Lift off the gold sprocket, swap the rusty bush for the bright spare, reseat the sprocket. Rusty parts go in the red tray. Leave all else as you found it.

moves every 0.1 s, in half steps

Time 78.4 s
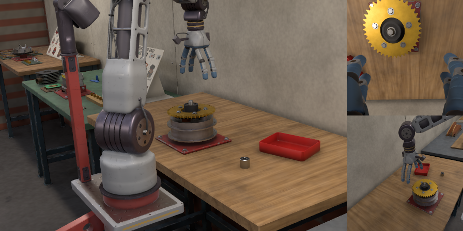C517 R519582646500600500449500586126t518426647i518574647m482574647r482426647e476494565

hold
R494504490t500504500i500496500m500496500r500504500
R487510474t500507500i500493500m500493500r500507500
R479518459t500510500i500490500m500490500r500510500
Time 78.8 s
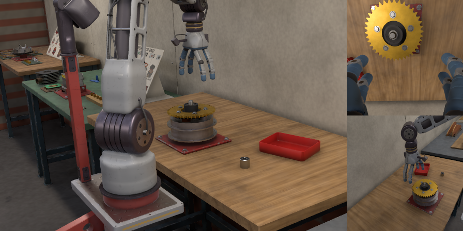C517 R517583643500600500449500586121t518431647i518568647m482568647r482432647e475494563

R476524453t500510500i500490500m500490500r500510500
R474530452t500509500i500489500m500489500r500510500
R475534454t500507500i500489500m500489500r500511500
R480538462t500505500i500489500m500489500r500511500
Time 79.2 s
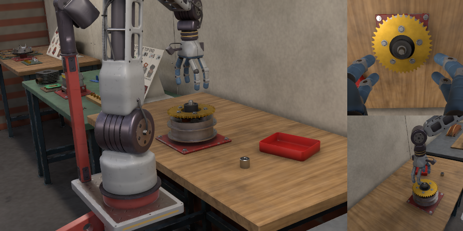C517 R512589633500600501449499586097t518443647i518555647m482555647r482444647e471492556

R487540474t500505500i500489500m500489500r500511500
R492532485t500506500i500489500m500489500r500511500
R497516494t500507500i500489500m500489500r500511500
Rt500508500i500496500m500496500r500509500
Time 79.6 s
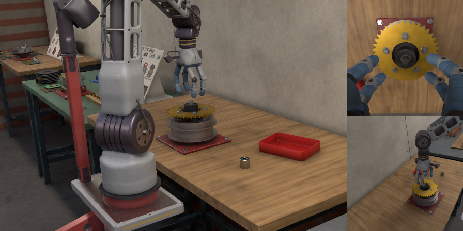C517 R511594630500600500449500586077t518450647i518543647m482543647r482457647e470492554

Rt500509500i500496500m500496500r500504500
Rt500509500i500496500m500496500r500503500
Rt500498500i500497500m500497500r500503500
Rt500513498i500475495m500475495r500525495
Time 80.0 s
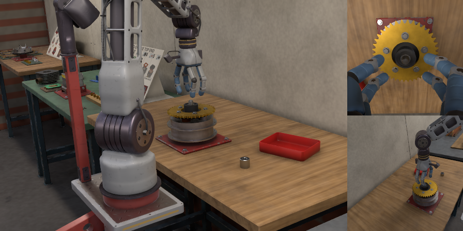C517 R511594631500600500449500586067t518456647i518539647m482539647r482462647e470492554

Rt500502500i500499500m500499500r500501500
Rt500504500
Rt500501500i500509501m500509501r500490501
Rt500499500i500505500m500505500r500494500
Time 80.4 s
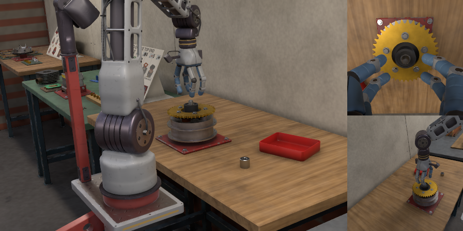C517 R511594631500600500449500586058t518463647i518536647m482536647r482464647e470492554

Rt500500499i500502500m500502500
Rt500499500
hold
Ri500499500m500499500r500501500
R500512500t500501500i500498500m500498500r500502500
R499530502t500509499i500486498m500486498r500513498
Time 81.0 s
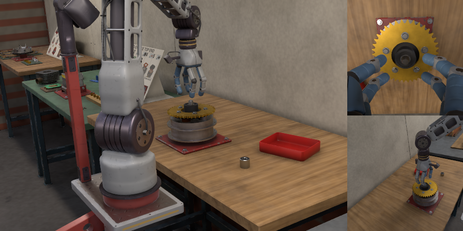C517 R511596631500600500449500586058t518462646i518537647m482537647r482463646e470492555

R499548502t500502500i500499500m500499500r500501500
R499556502
R502550501
R500536500
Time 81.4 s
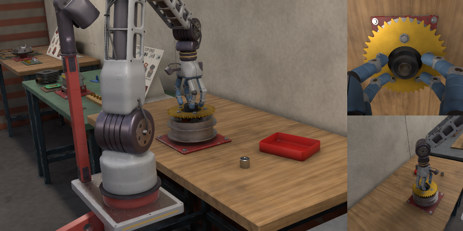C517 R511606631500600500449500586055t518464646i518535647m482535647r482464646e472493559

R500518500
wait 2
Ri500499500m500499500
R500502500t500504500i500496500m500496500r500504500
Rt500507500i500493500m500493500r500507500
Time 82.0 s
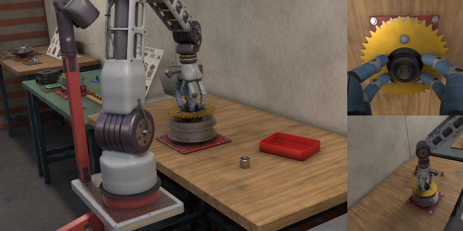C517 R511607631500600500449500586054t518465646i518535647m482535647r482464646e473493560

Rt500510500i500490500m500490500r500510500
Rt500511500i500488500m500488500r500512500
Ri500492500m500492500r500508500
Rt500507498i500489497m500489497r500511497
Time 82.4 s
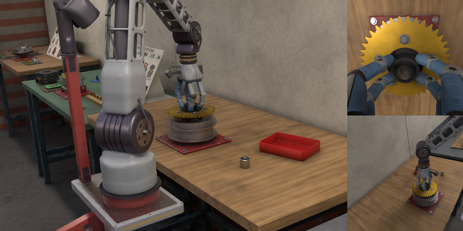C517 R511607631500600500449500586034t518475647i518525647m482526647r482474647e473493560

Rt500517493i500476490m500474489r500525490
R500502500t500527488i500462481m500461480r500539481
Rt500527488i500463481m500460479r500540480
Rt499524489
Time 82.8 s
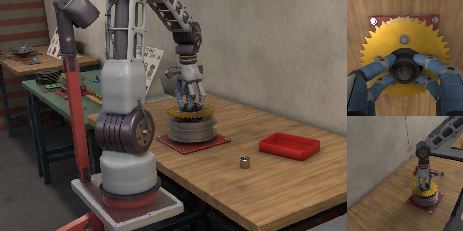C517 R511608631500600500449500586025t520480645i518521645m482523646r482476646e473493561

Rr500540480
R502486501
R502466501r500539480
R500444500
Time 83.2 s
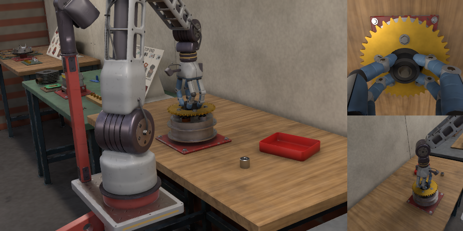C517 R511604631500600500449500586025t520480645i518521645m482523646r482476646e473493560

R500430500
R502420501
R504418505
R512428520
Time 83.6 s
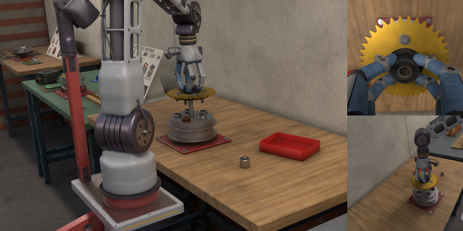C517 R511589631500600500449500586025t520480645i518521645m482523646r482476646e470492554

R525448541
R542470566
R553492583
R558512593
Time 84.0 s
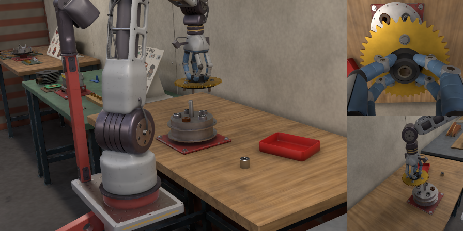C517 R520585645499600500449500586025t520480645i518521645m482523646r482476646e475494563

R558526593
R557536592
R554544589501500498500
R553552586
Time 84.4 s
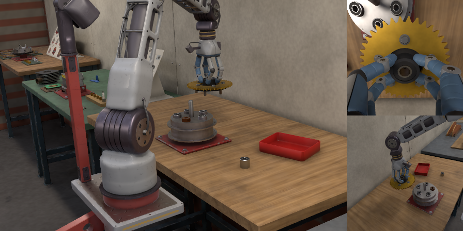C517 R531594663500600500449500586025t520480645i518521645m482523646r482476646e486502582

R551558582t498522490i501465482m501462480r501539480
R549566577i501465482m501461480r501539480
R543572571i501465482m501461480r501539480
R539580562i501465482m501462480r501539480
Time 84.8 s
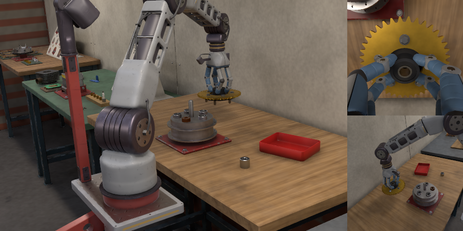C517 R541608678500600500449500586025t520480645i518521645m482524646r482476646e495513598

R532588554i501465482m501462480r501539480
R523588537i502465482m501462480r501539480
R512576520i502465482m502462480r502539480
R504552505i502465482m502461480r502539480
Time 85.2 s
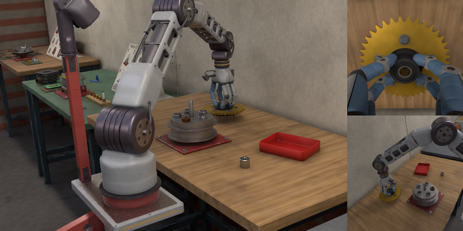C517 R545625685500600500449500586025t520480645i518521645m482524646r482476646e501524609

R502532501i502465482m502461480r502539480
R500514500i502465482m502461480r502539480
Ri502466482m502461480r502539480
Ri502466482m502462480r502539480
Ri502466482m502462480r502539480
Ri502466482m502462480r502539479
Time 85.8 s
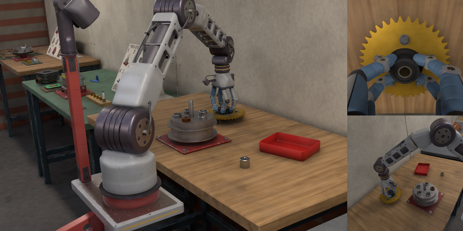C517 R545628685500600500449500586025t520480645i518521645m482524646r482475646e502526610

R500504500t499517493i502473488m502470486r502531486
R500502500t499506498i501490497m501489497r501511497
R500500500t500499500i500500501m500500501r500500501
Ri500501500m500501500
R501500498r500500499
Rt500500499i500501499m500500499r500500499
R500496500t500497500i500502500m500502500r500498499
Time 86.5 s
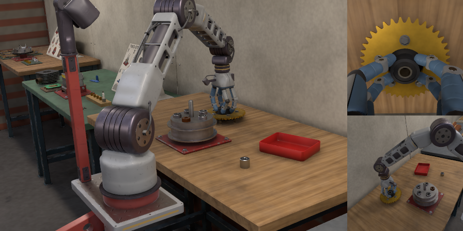C517 R545628685500600500449500586029t520478645i518523646m482527646r482472646e502525610

R500476500t499492501i500508500m500505500r500495500
R498452499t499490501i500510501m500506500r500494500
R497422496500506500500t499493501i500507501m500504500r500496500
R496404491500514500500r500499500
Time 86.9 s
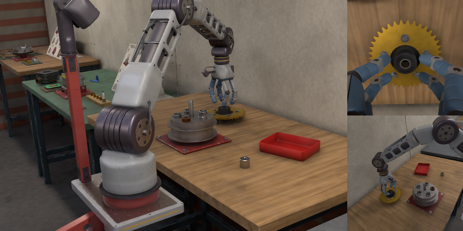C517 R544617684500600500451500587047t519468646i518532646m482532646r482467646e501523608

R492392482500530500500
R486392472500542500500
R480394462500552500500
R474398452500554500500
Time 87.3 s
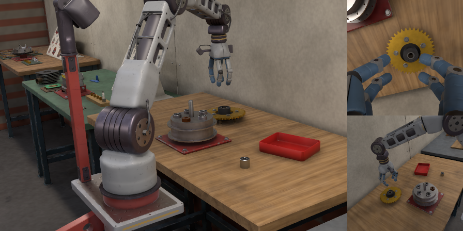C517 R541596678500600501479500598048t519468646i518532647m482532646r482468646e496514599

R470406443499556502500
R465414435499556502500
R461424426499556502500
R456430417500556500500
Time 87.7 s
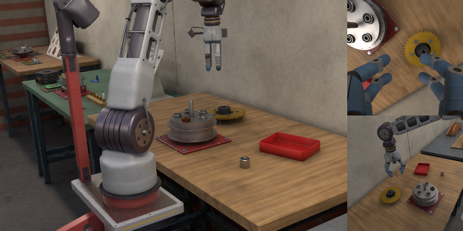C517 R534579665500600501518499598048t519468646i518532647m482532646r482468646e488504585

R453444411498556499500
R450454407498556499500
R448470403499554502500
R447484401499554502500
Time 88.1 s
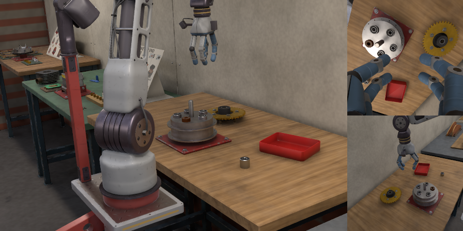C517 R524571646500600501553499585048t519468646i518532647m482532646r482468646e478495567

R445504400499556502500
R447520401500556500500
R450540407500556500500
R455560416497554501500
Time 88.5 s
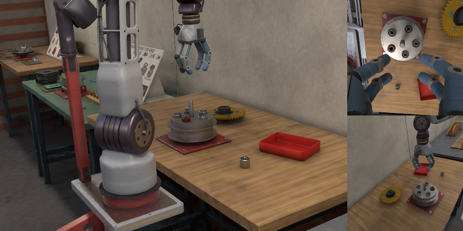C517 R514576627500600501581499558048t519468646i518532647m482532646r482468646e467492549

R462580432497546501500
R471594445500538500500
R480604462500522500500
R487604474500510500500
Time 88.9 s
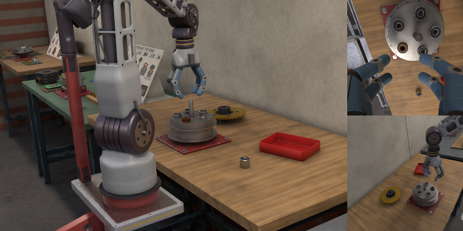C517 R508595616500600500592500539048t519468646i518532647m482532646r482468646e464491543

R492590486
R497568494
R499538497
hold
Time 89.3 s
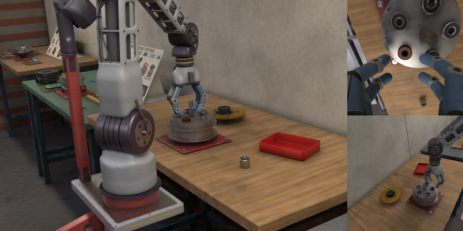C517 R508607615500600500592500538048t519468646i518532647m482532646r482468646e467491548

hold
hold
R502514501t500501500i500498500m500499500r500501500
R502528501t500504500i500496500m500496500r500504500
R500536500t500506499i500490498m500490498r500510498
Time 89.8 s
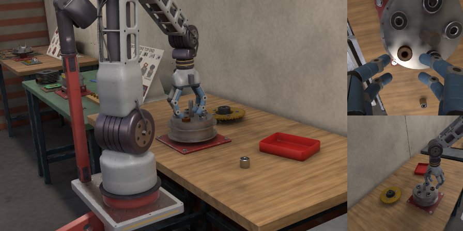C517 R508610615500600500592500538045t519469646i518531647m482531646r482469646e468492549

R498530499t499500500i500499500m500499500r500500501
R500524500t500501501i500499501m500499501r500501501
R500518500i500502501m500502501
hold
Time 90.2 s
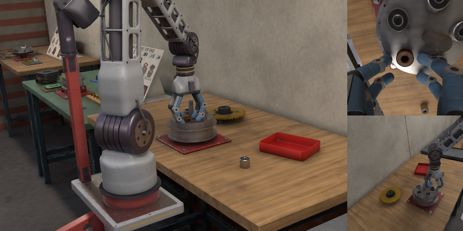C517 R508615615500600500592500538040t519472647i518528647m482528647r482472647e469492552

hold
hold
R500502500t500504500i500497500m500497500r500504500
R500500500t500508500i500493500m500493500r500507500
Rt500511500i500490500m500490500r500510500
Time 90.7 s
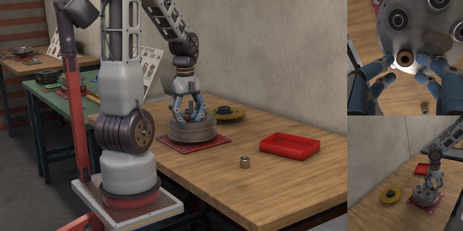C517 R508614615500600500592500538031t519477647i518524647m482524647r482476647e469492552

Rt500512500i500488500m500489500r500512500
Rt500507498i500491498m500491498r500510497
Rt500518491i500474488m500477489r500524488
Rt500529483i500459475m500465478r500535477
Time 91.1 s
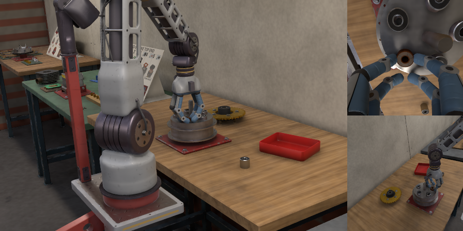C517 R508615615500600500592500538023t519481646i518520647m482507642r482494641e469492552

Rt500532482i500456472m500467477r500533477
Rt499534482i500455472m500471481r500528482
Rt499533482
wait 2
R496498500500528500500
R492496498500558500500
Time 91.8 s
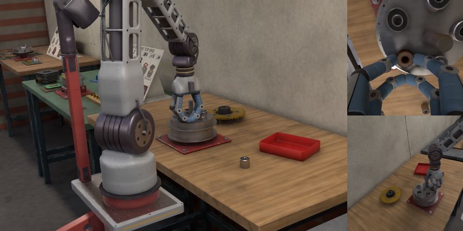C517 R507615615500600500595500533022t518482646i518520646m482505641r482496641e469492552

R489496499500576500500
R487496500500578500500
R487494502500578500500
R487494502502578501500
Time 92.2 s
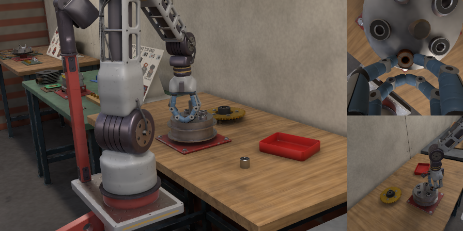C517 R505614615500600499598500481022t517482646i518520646m482505641r482496641e468492551

R491492504502578501500
R490492506501578498500
R491490509500578500500
R491488509500578500500
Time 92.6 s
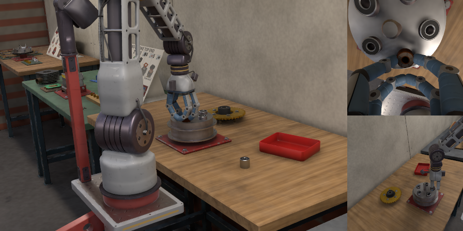C517 R503613616500600500575500434022t517482646i518520646m482505641r482496641e468492551

R493486510500578500500
R493482510501574498500
R497480505501548498500t501533482i499455471r500528481
R499478502501520498500i499455471
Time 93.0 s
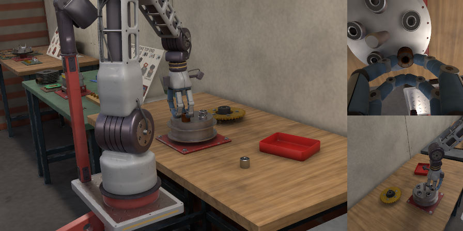C517 R502610618500600500537500407022t518482646i518520646m482505641r482496641e467492550

R500488500500504500500i499455471
Ri499455471
R500500500i499455471
Ri498455471
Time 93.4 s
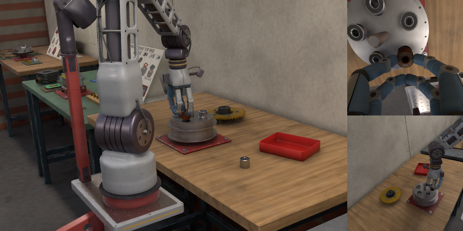C517 R502608618500600500535500406022t518482646i518520646m482505641r482496641e466492549

Ri498455471
R511494497i498455471
R530486491500498500500i498455471
R557482483500492500500i498455471
R585486473500480500500i498455471
